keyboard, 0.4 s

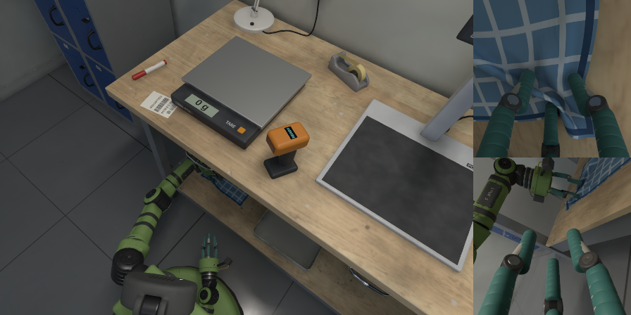R -75 1279 398, -4 -2 100, 89 46 4, 37. L -67 1352 747, 26 96 6, -33 14 -93, 42. Camera 1616, 3 84 54, 100 -3 0

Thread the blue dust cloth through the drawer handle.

L> a1 f1 x17
